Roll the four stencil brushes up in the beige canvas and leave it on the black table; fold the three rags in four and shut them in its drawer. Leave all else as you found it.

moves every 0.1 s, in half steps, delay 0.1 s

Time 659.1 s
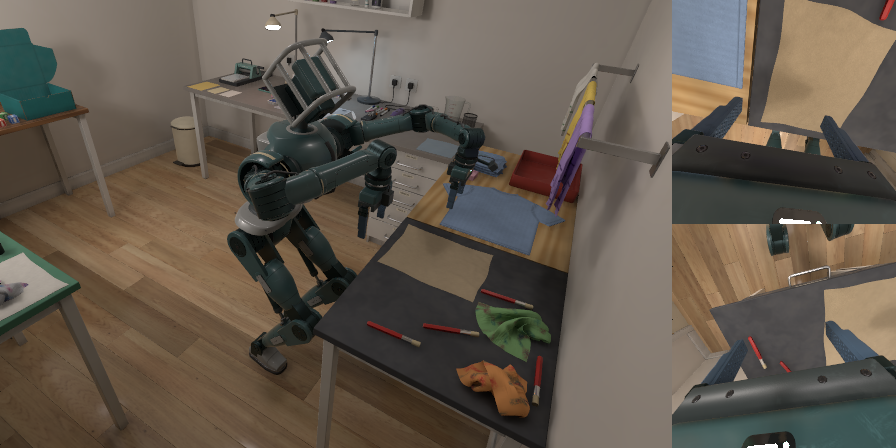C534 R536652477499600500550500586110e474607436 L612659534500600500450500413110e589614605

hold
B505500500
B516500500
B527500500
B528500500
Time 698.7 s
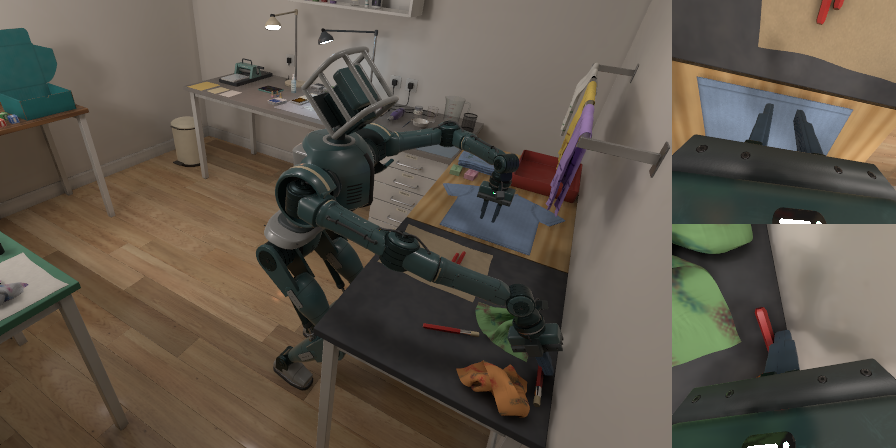C534 R647702401550581470573442463000e551645444 L650682543500600500414500551030e618630611

hold
hold
R500500500498500499500
R502502501
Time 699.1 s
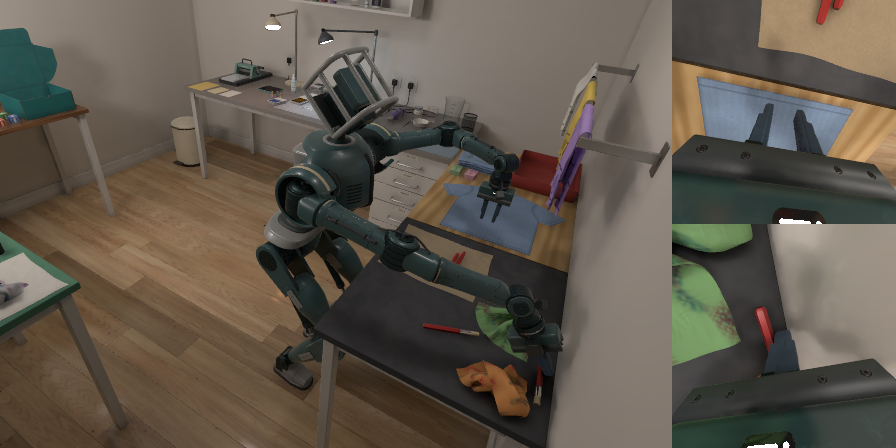C534 R647702401550581470573442464000e550645444 L650682543500600500414500551030e618630611

hold
hold
R500502500501500498500
R500504500
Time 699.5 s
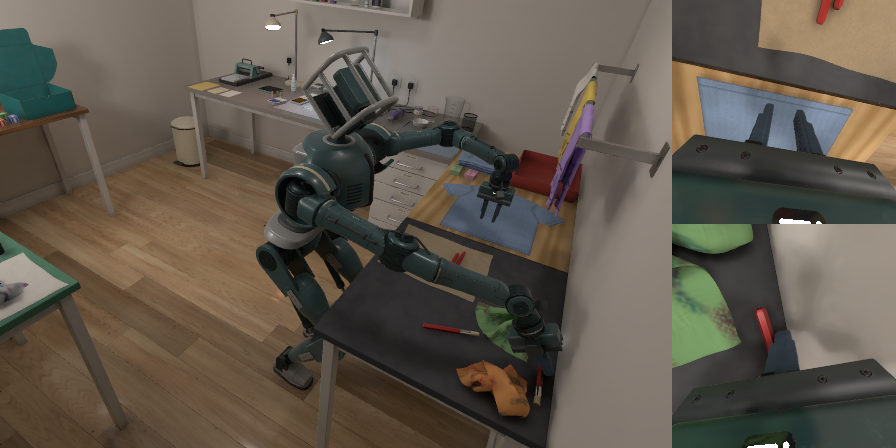C534 R647702401551581470572441464000e550645444 L650682543500600500414500551030e618630611

R498504499
R500504500
hold
R502504501
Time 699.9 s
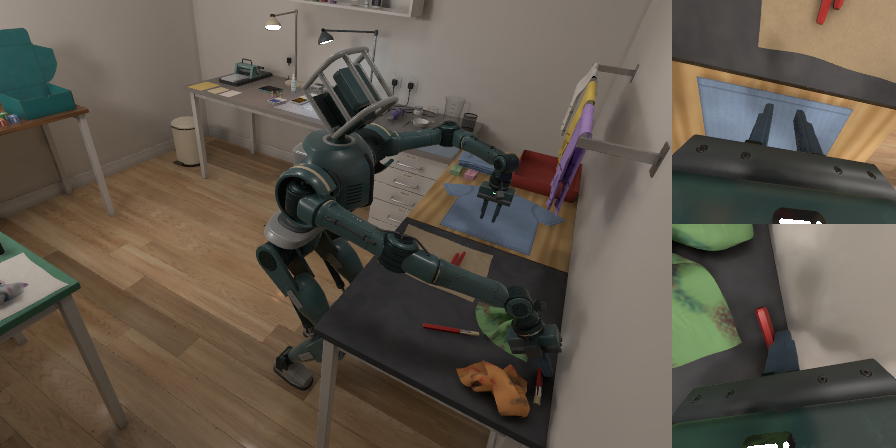C534 R647703401551581470572441464000e550646443 L650682543500600500414500551030e618630611

hold
R500500500
hold
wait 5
R497500500499498502500
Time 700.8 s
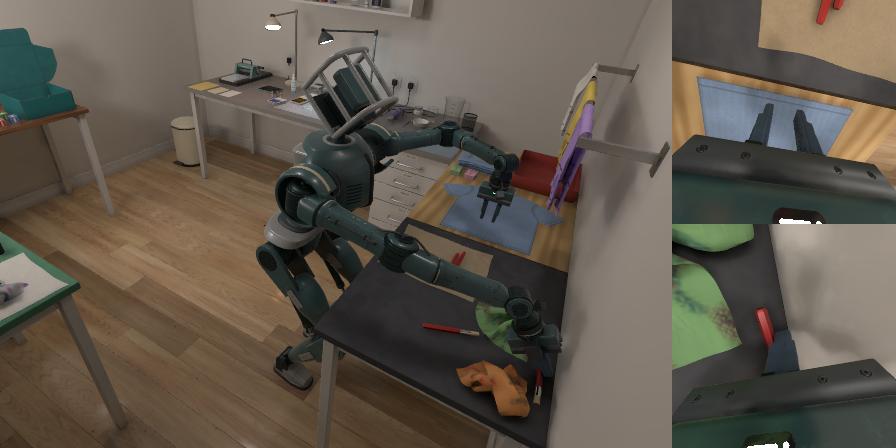C534 R647703401551581470572441464000e550646444 L650682543500600500414500551030e618630611

R495500504499496504500
R492500504500492507500
R488502506500490510500
R486502505499490512500
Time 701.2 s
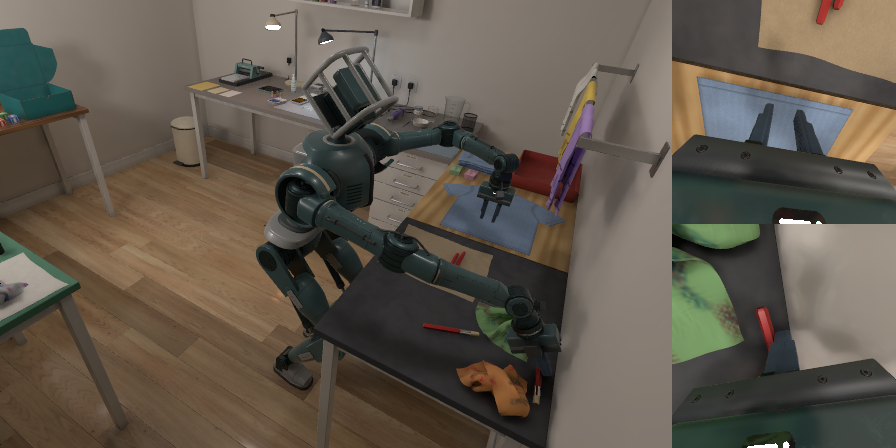C534 R646703402548583472577445468000e550645443 L650682543500600500414500551030e618630611

R486502505499490512500
R489500505499490512500
R488502503499490512500
R488502506499490509500
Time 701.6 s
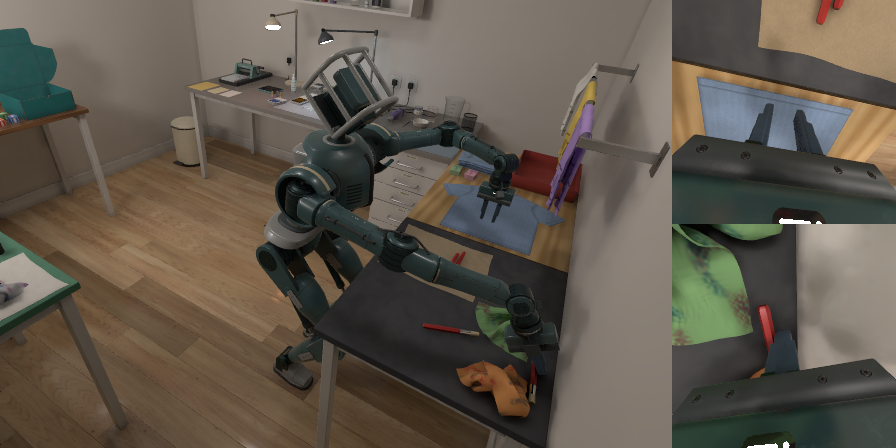C534 R643703403543587475584451474000e550644444 L650682543500600500414500551030e618630611

R488502503499490509500
R486500502499490509500
R488500503499488509500
R487500501499488509500
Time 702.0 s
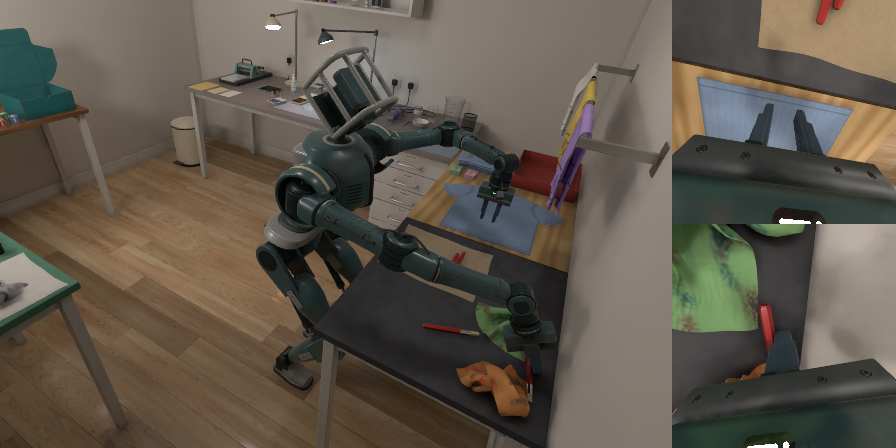C534 R640703403539589477588456481000e549643441 L650682543500600500414500551030e618630611

R488502503500490510500
R488500503499490509500
R488500503499488509500
R486502499499486509500
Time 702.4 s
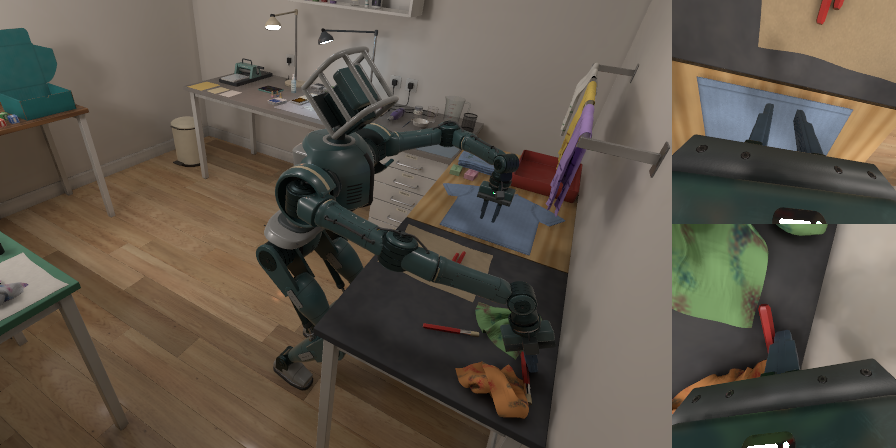C534 R638703404535591479592462489000e549643441 L650682543500600500414500551030e618630611

R489502502499486509500
R490500500497488508500
R490500500498488506500
R490500500498490506500
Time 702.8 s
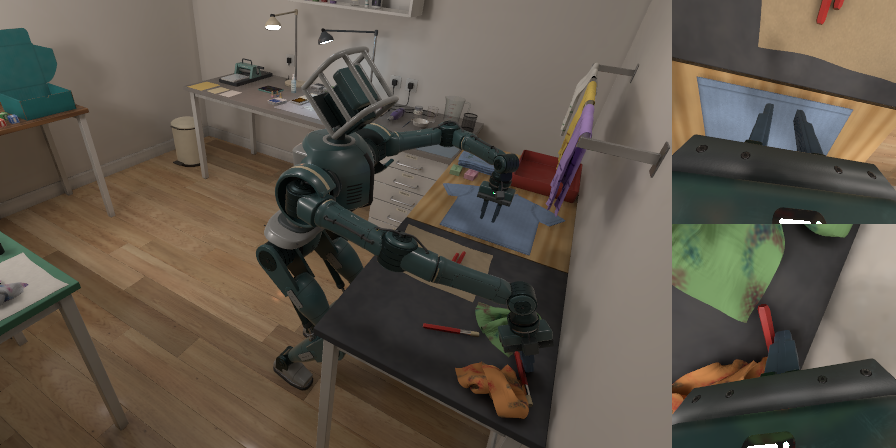C534 R635703404531593481595468499000e548642440 L650682543500600500414500551030e618630611

R493500500499492504500
R496500499
R497500498499498502500
hold
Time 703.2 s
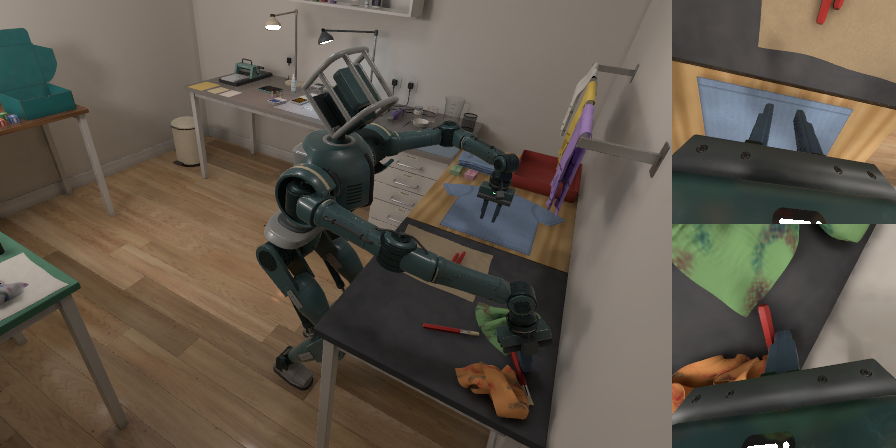C534 R634704404530594483595470504000e548642440 L650682543500600500414500551030e618630611

hold
R502494501
R503486500500500500530
R503480500499502502500
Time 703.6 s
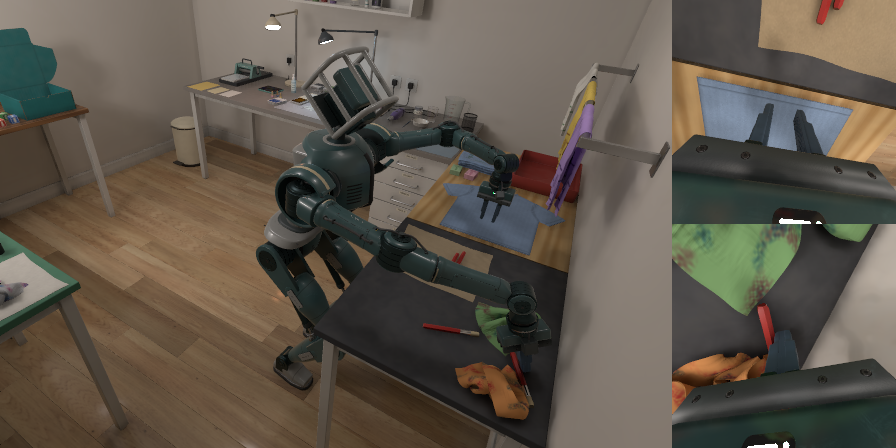C534 R634702404530594482596471504003e548642440 L650682543500600500414500551030e618630611

R503478502498504503500
R501484506495506506500
R499492509491510509500
R496496512490512510500
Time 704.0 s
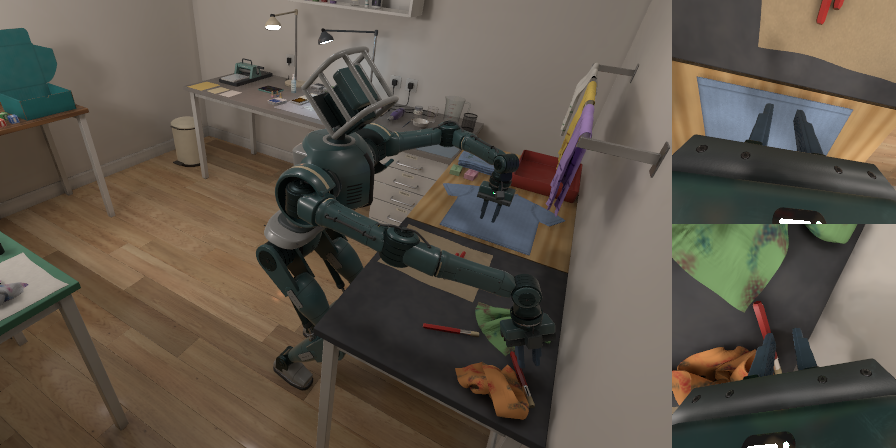C534 R634699404526594478597474502030e551640444 L650682543500600500414500551030e618630611

R493496513490510510500
R489496515490510510500
R486498512489510509500
R486502509491508509500
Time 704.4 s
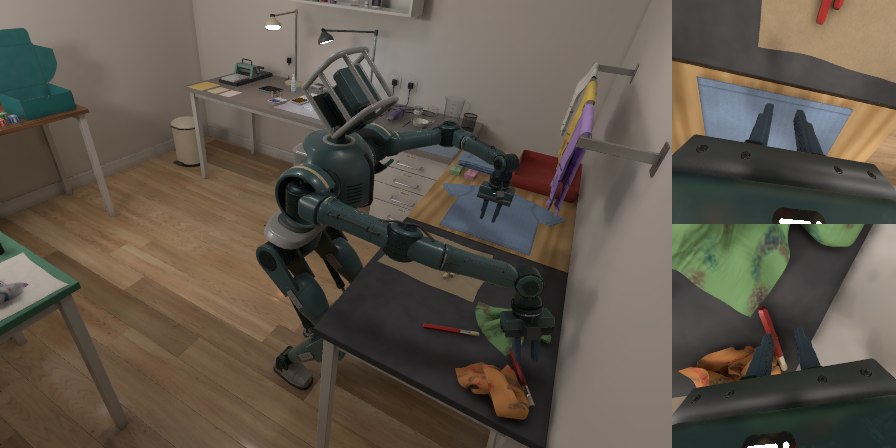C534 R632698408515593468598482495030e552638445 L650682543500600500414500551030e618630611

R487506508494506505500
R490508510498504503500
R492508504
R496506502
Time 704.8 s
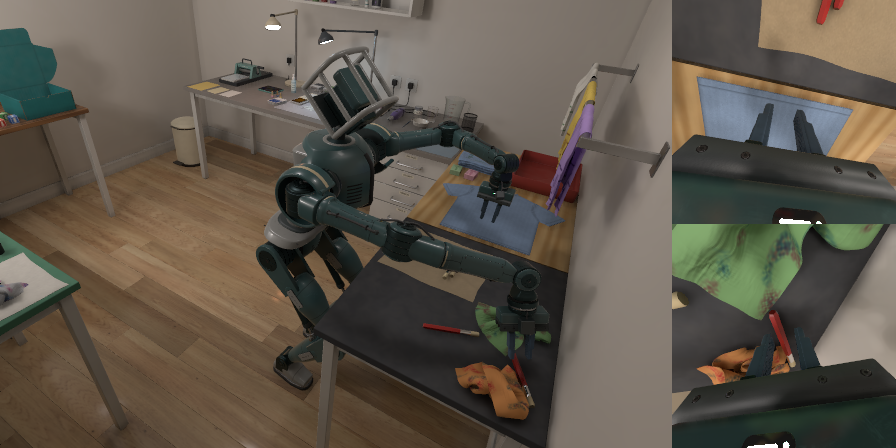C534 R630699409512593465598485492030e551637443 L650682543500600500414500551030e618630611

hold
R500500500
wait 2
R500502500
R501506498
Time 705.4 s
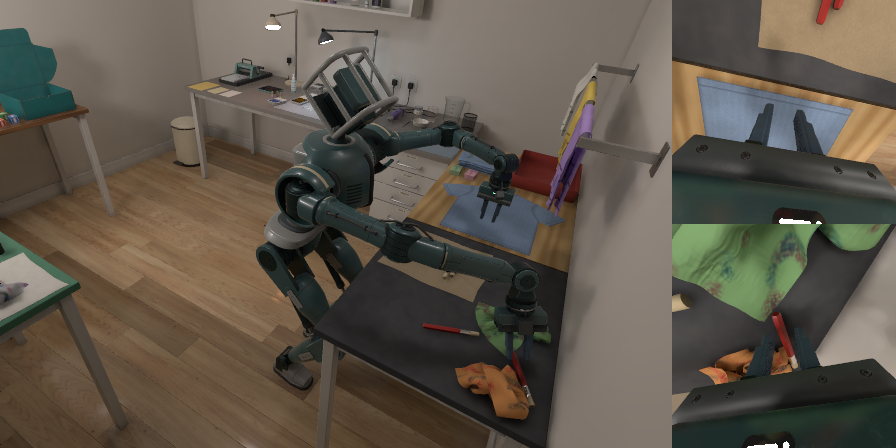C534 R630700409512593465598485492030e550638443 L650682543500600500414500551030e618630611

R501508498
R501510498498498499500
R500510500
R498508499
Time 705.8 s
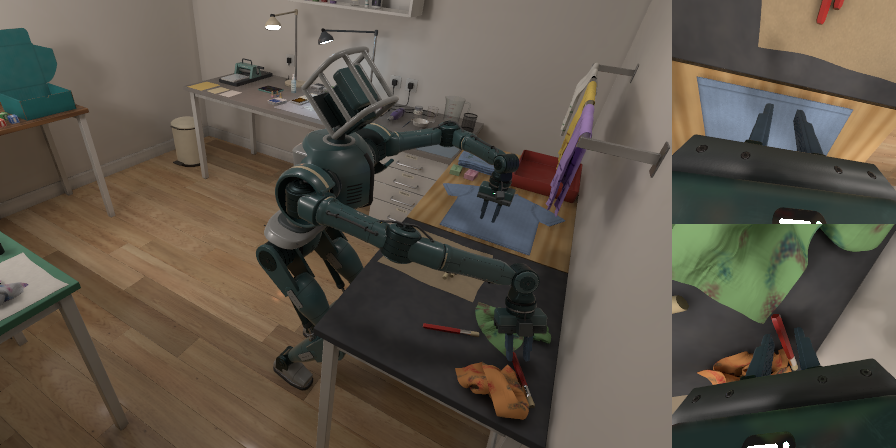C534 R630702409512593465598484493030e550639443 L650682543500600500414500551030e618630611

R500506500
R500504500
hold
R500502500
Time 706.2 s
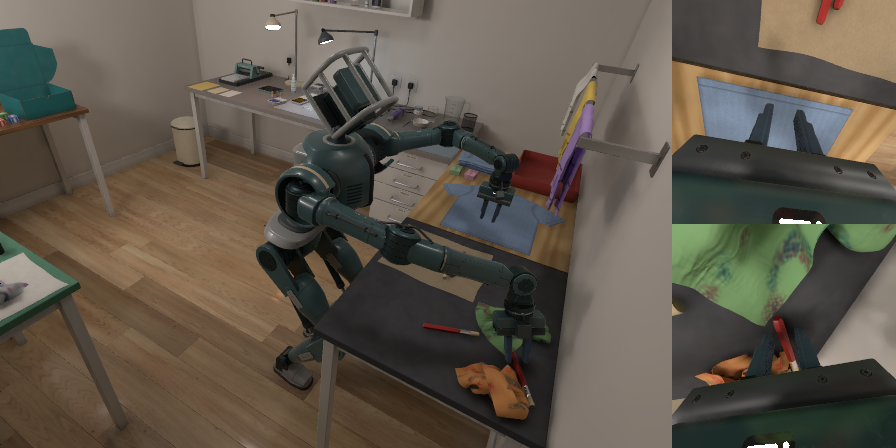C534 R630703409512593465598484493030e550639443 L650682543500600500414500551030e618630611

R500504500
R500504500
R500504500
hold
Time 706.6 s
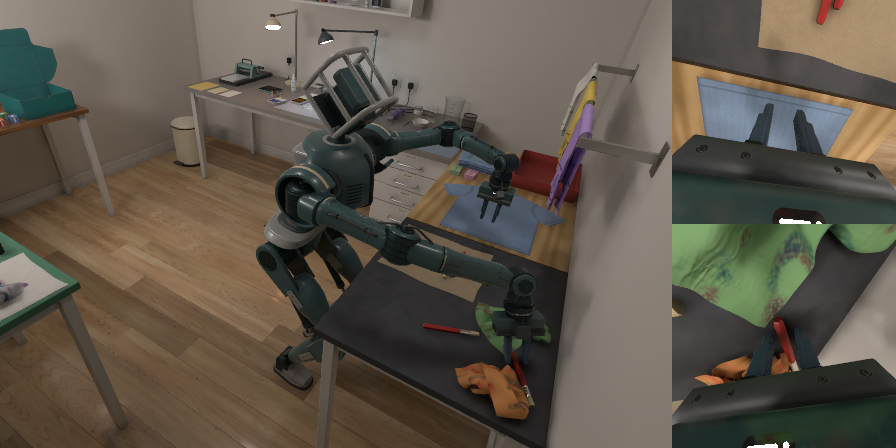C534 R630703409512593465598484493030e550640443 L650682543500600500414500551030e618630611

R500502500
R500502500
R500504500
R500506500
R500500500
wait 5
R500500500500500500470
hold
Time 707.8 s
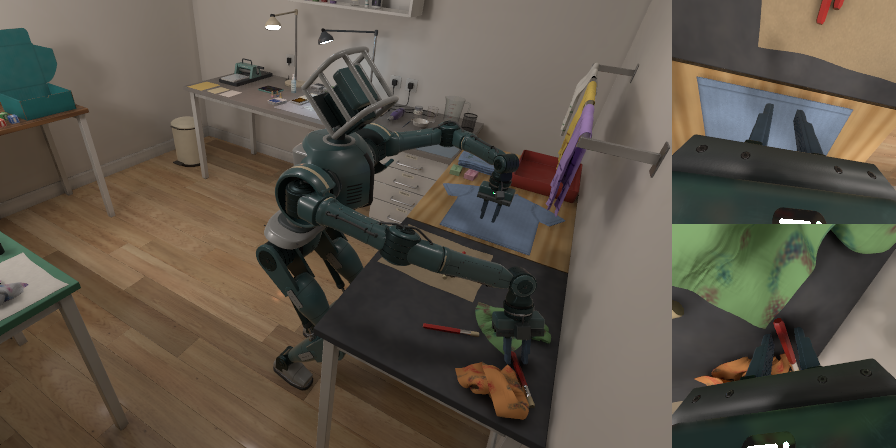C534 R630704409512593465598484493030e550640443 L650682543500600500414500551030e618630611

hold
hold
hold
hold
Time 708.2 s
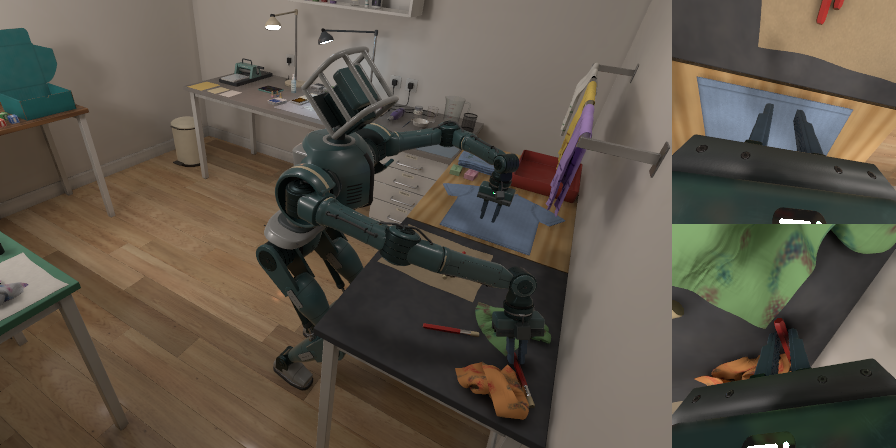C534 R630704409513593465598484493014e550640443 L650682543500600500414500551030e618630611

hold
R500502500
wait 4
R499478502
R494454505
R486432517
R478426531
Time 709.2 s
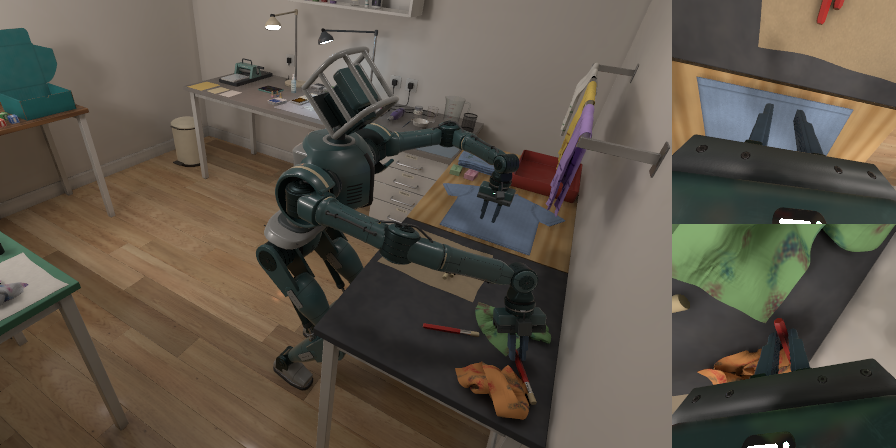C534 R628695411513593465598484493013e547634439 L650682543500600500414500551030e618630611

R471438551502502501500
R469460567502504501500
R474482580500510500500
R479496588499514502500
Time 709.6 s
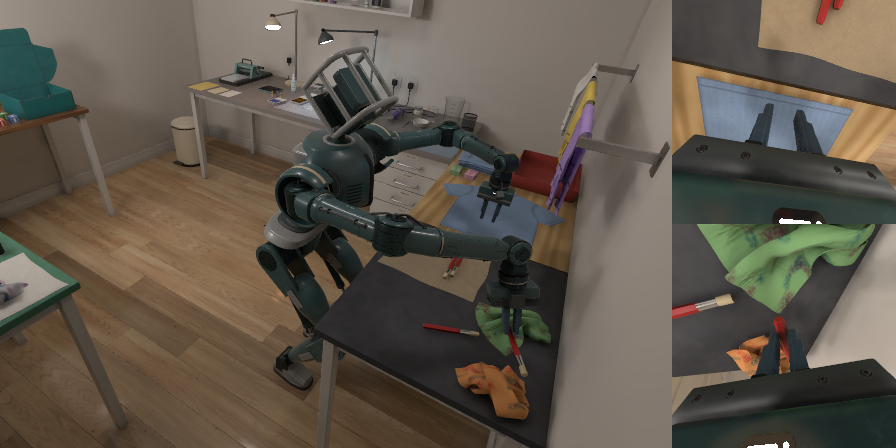C534 R623686422512593465598484491013e542625434 L650682543500600500414500551030e618630611

R485502590500516503500
R489504591502516501500
R495504593500514500500
R495504593500514500500
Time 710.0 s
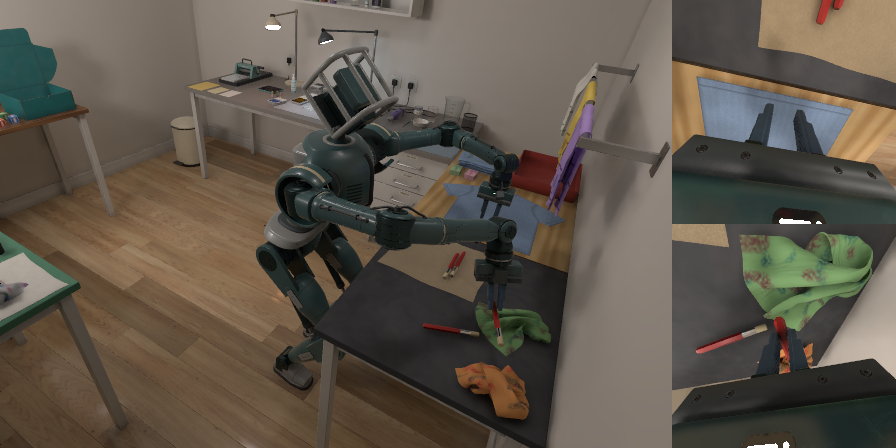C534 R620686444507593463596484478013e546623439 L650682543500600500414500551030e618630611

R498504592500514500500
R499504590500512500500
R501506592502512501500
R499508593502512501500
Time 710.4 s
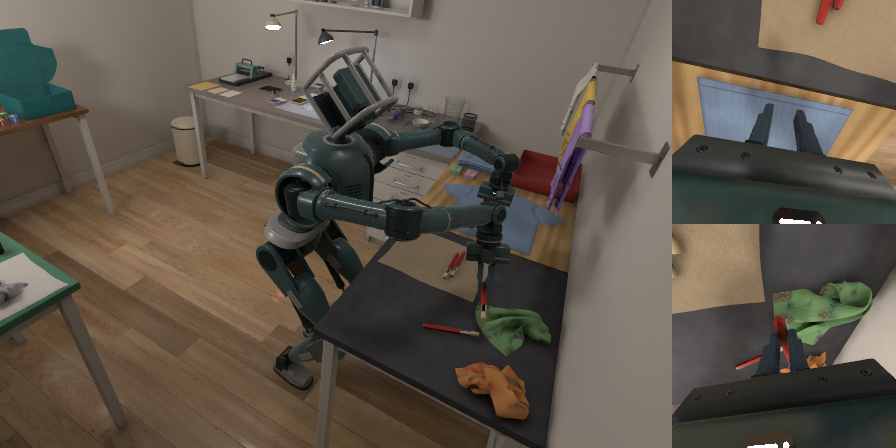C534 R619687462503593462594484470013e553623449 L650682543500600500414500551030e618630611

R501508592500512500500
R499508590500514500500
R499510590500514500500
R499510590500512500500
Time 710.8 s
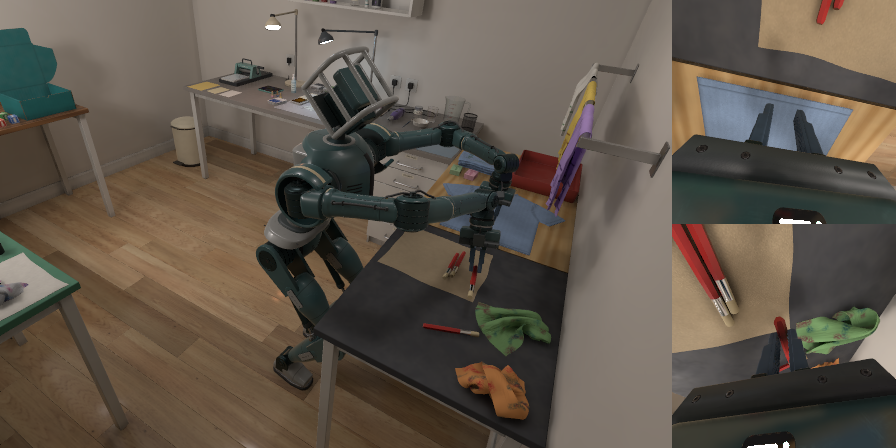C534 R619688482499593463590485460013e559625462 L650682543500600500414500551030e618630611

R498510592500514500500
R496514591501514498500
R494522580501508498500
R494526567500504500500
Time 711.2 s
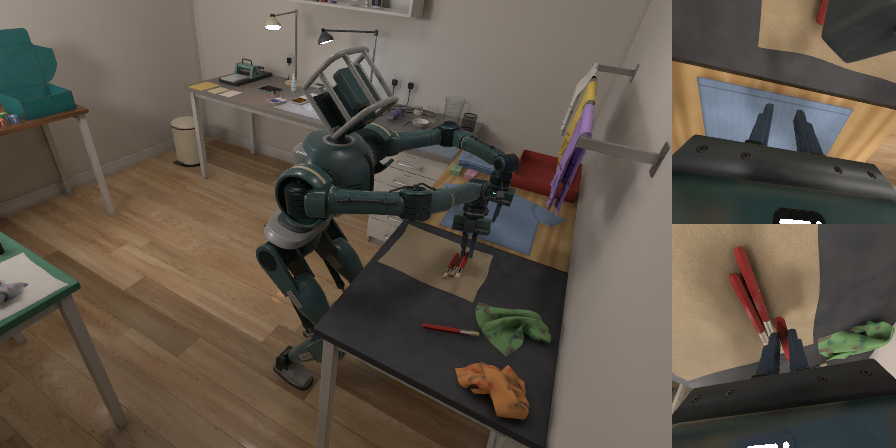C534 R618692504496593463586484451013e563629477 L650682543500600500414500551030e618630611

R495526548
R495522534
R498512516
hold
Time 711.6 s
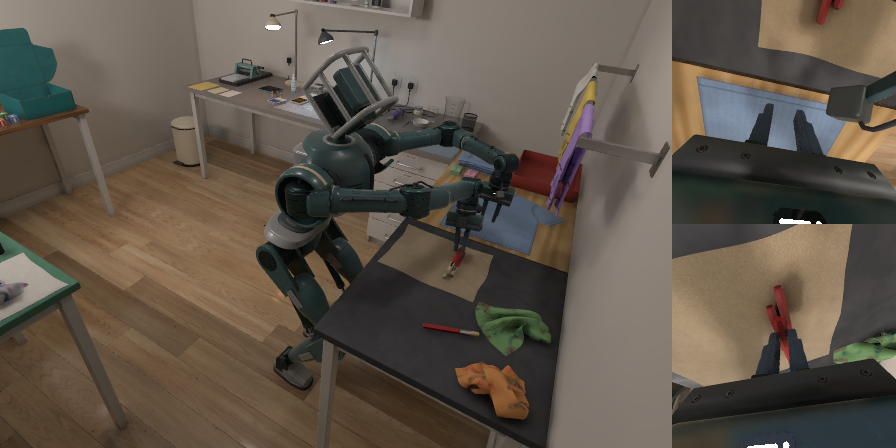C534 R617696512496593463586484451013e564632483 L650682543500600500414500551030e618630611

hold
R498502499496500495500
R498504499494500488500
R500504497490502483500
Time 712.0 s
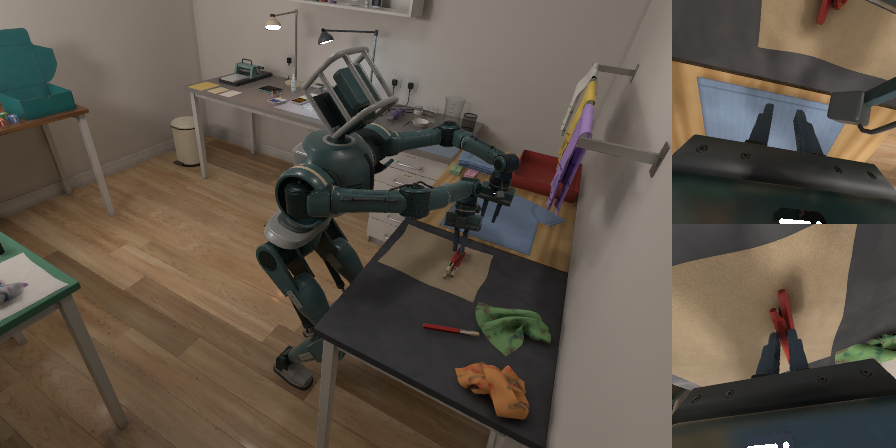C534 R617697512500592461585479451013e564631482 L650682543500600500414500551030e618630611

R501504498488502479500
R500504500486500478500
R498504499488500479500
R498504499488500482500
